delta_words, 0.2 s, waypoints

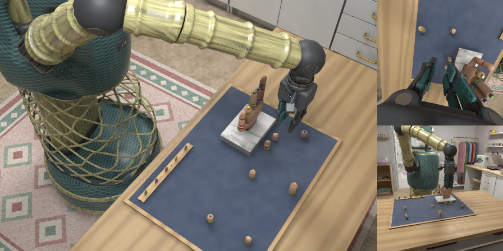R 280 980 789, 0 100 1, -77 0 64, 25. Camera 1168, 0 79 62, 100 -1 0

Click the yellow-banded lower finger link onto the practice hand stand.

R right 16 down 40 near 48 ccw 12 close 11
